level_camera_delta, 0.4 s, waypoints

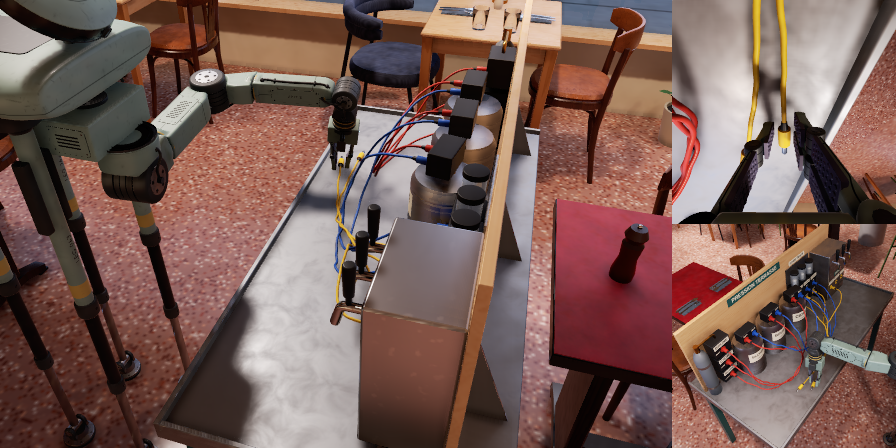R 11 899 1448, -5 97 23, -99 -8 10, 25. Base. Camera 922, 0 62 79, 100 0 0

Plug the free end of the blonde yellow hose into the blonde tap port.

R500503499499500500475 B500500500
